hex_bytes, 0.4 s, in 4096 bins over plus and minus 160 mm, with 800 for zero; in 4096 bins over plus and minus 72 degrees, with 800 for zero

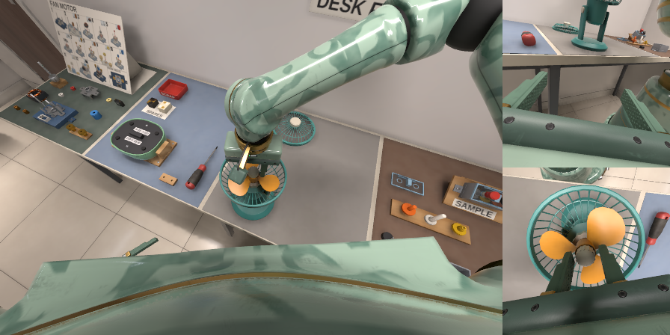R 4 413 222, 0 100 0, -100 0 9, 38. L -262 612 36, 80 7 59, 59 4 -80, 110. Base. Camera 622, 0 87 49, 100 0 0

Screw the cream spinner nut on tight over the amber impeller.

8018007FF8047FE627A7A800800800800800800000800800800
